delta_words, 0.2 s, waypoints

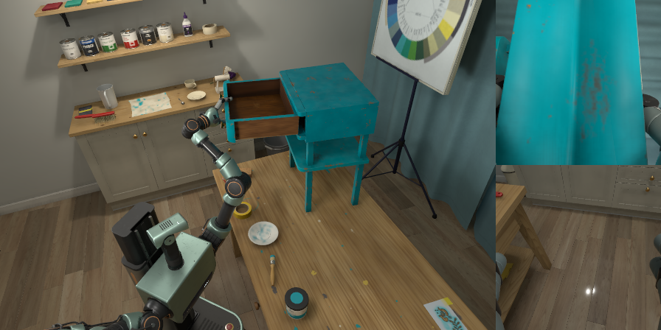R -344 1041 263, 47 53 -71, -84 2 -54, 126, tips 0 -75 146, 12 74 147, -12 74 147. L -146 764 1399, 72 1 70, 2 -100 0, 79, tips 0 44 145, 12 -52 146, -12 -52 146. Camera 1324, -5 62 78, 100 9 0

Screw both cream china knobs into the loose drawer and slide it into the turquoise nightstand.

R left 1t500500500i500500500m500500500 L right 8 away 3 cw 1 tipright 3 close 15t500476496i500528498m500534497
